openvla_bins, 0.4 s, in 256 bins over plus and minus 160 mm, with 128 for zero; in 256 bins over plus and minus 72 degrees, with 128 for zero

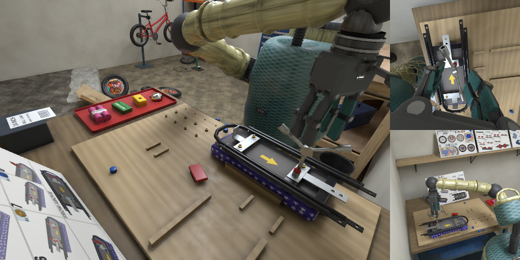R 241 0 402, -4 82 57, -94 16 -30, 54. Camera 415, 5 -83 -56

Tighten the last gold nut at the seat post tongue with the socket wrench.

126 156 147 129 121 123 123
